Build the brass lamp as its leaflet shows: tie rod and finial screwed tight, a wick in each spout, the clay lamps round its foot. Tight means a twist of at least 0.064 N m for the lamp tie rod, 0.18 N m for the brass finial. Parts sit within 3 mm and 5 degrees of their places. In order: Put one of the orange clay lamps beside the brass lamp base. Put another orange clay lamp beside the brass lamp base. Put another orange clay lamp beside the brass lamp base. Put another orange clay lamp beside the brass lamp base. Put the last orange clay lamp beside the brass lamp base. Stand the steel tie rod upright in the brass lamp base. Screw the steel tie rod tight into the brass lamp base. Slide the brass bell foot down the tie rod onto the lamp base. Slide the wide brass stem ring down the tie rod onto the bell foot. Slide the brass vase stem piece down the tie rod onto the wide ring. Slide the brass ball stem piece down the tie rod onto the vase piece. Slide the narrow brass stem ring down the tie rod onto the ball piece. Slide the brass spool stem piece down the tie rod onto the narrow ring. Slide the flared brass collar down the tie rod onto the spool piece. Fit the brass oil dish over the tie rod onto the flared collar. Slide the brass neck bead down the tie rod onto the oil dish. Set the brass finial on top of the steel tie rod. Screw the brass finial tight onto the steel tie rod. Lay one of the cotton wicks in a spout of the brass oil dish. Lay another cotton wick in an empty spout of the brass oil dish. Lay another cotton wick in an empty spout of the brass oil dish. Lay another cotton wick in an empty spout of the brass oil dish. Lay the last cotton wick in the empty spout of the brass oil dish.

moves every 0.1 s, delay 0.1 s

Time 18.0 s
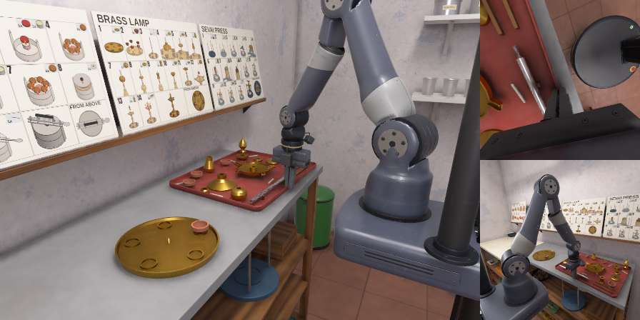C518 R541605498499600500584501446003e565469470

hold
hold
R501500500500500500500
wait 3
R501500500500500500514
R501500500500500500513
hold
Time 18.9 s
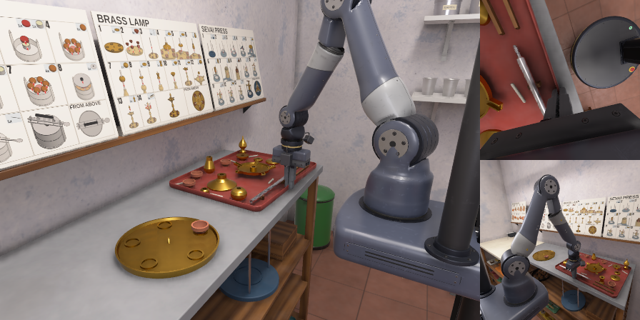C518 R541605498500600500584500446006e565470471

R500499500
R500497500
R501491499501501500500
R501482500501500499500
R495467506503496498500
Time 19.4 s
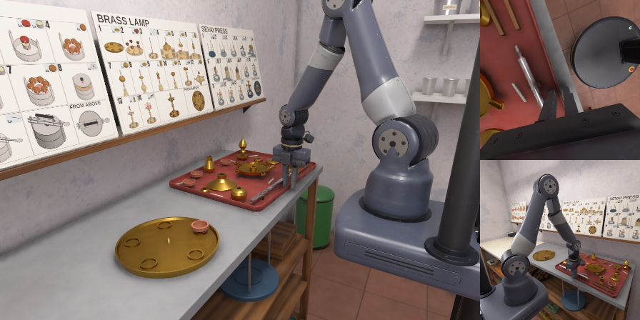C518 R541603497500600500584500445016e567467467

R486458516506492497540
R476460528510486495540
R467471537513481493540
R460487544517478494532
R457501547519477495500
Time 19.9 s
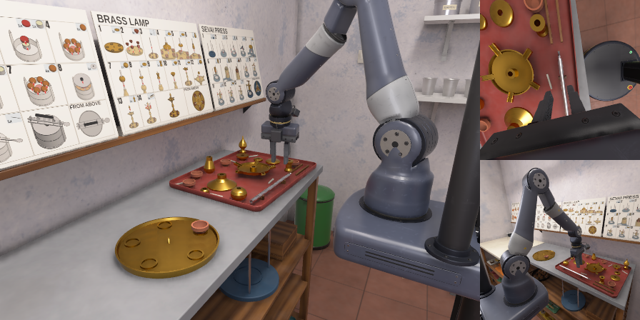C518 R531585509506599515593500464035e569464461

R455508549519477497500
R454509548519477499500
R453510548520476500500
R453509547520476502500
R455508543519478504500
